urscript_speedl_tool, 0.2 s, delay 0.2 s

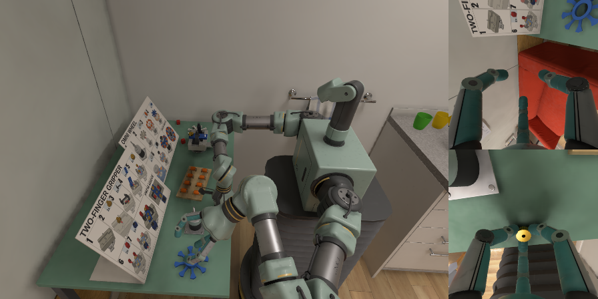R 17 896 685, 0 100 0, 65 0 76, 20, tips 0 -17 147, 16 10 147, -16 9 146. L -77 612 364, -69 71 -15, 58 67 47, 59, tips 0 38 146, 32 -19 147, -32 -19 147. Base. Camera 1711, 2 62 78, 100 -3 0

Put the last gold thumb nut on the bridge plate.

speedl(in_tool([0.002, 0.004, -0.098, 0.00, 0.00, 0.00]), a=5) # right
rq_move(246) # right
set_thumb([0.000, 0.000, 0.000]) # right
set_index([0.000, 0.000, 0.000]) # right
set_middle([0.000, 0.000, 0.000]) # right
speedl(in_tool([0.000, 0.000, 0.000, 0.00, 0.00, 0.00]), a=5) # left
rq_move(148) # left
set_thumb([0.000, 0.000, 0.000]) # left
set_index([0.000, 0.000, 0.000]) # left
set_middle([0.000, 0.000, 0.000]) # left
set_base([0.000, 0.000, 0.00])
